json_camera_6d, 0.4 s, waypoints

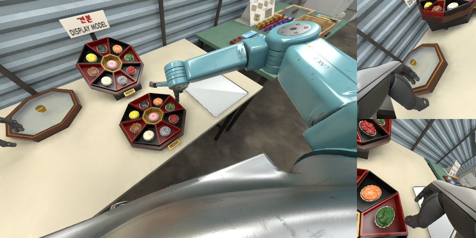R 4 -114 595, 0 54 84, 23 -82 52, 29, tips 15 16 125, 15 77 126, 7 44 73. L -632 67 481, 1 54 84, 30 80 -52, 51, tips 15 -13 125, 21 -78 126, 4 -80 125. Base. Head -19 57. Camera 529, 0 -54 -84
{"right": {"position": [0.004, -0.114, 0.595], "rotation": [-0.974, -0.192, 0.120, 0.226, -0.822, 0.523], "gripper": 0.029, "thumb": [0.015, 0.016, 0.125], "index": [0.015, 0.077, 0.126], "middle": [0.007, 0.044, 0.073]}, "left": {"position": [-0.632, 0.067, 0.481], "rotation": [0.953, -0.257, 0.159, 0.302, 0.799, -0.520], "gripper": 0.051, "thumb": [0.015, -0.013, 0.125], "index": [0.021, -0.078, 0.126], "middle": [0.004, -0.080, 0.125]}, "base": [0.000, 0.000, 0.000], "head": [-0.326, 1.000]}

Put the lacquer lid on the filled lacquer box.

{"right": {"position": [0.105, -0.103, 0.591], "rotation": [-1.000, 0.008, -0.006, -0.010, -0.841, 0.541], "gripper": 0.028, "thumb": [0.015, 0.016, 0.125], "index": [0.015, 0.077, 0.126], "middle": [0.007, 0.044, 0.073]}, "left": {"position": [-0.692, 0.047, 0.499], "rotation": [0.948, -0.266, 0.175, 0.318, 0.796, -0.515], "gripper": 0.041, "thumb": [0.016, -0.018, 0.124], "index": [0.021, -0.075, 0.125], "middle": [0.004, -0.076, 0.125]}, "base": [0.000, 0.000, 0.000], "head": [-0.323, 1.000]}
